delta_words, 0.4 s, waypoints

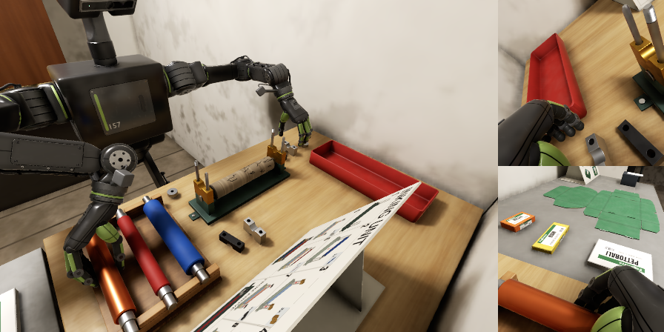R -266 459 257, 33 88 -36, -74 0 -68, 28, tips 15 25 124, 20 69 125, 4 67 125, -13 65 121, -28 67 109. L 166 440 770, 0 100 1, -71 -1 70, 74, tips 15 -2 125, 21 -92 125, 4 -92 125, -13 -92 122, -28 -94 108. Base. Camera 1321, 2 60 80, 100 -3 0

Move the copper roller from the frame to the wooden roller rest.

R left 1 down 8 tipaway 0 close 23t502529490i500482495m500493498r500496499l499498499 L near 1 open 1t500500500i500500500m500500500r500500500l500500500 B500500500
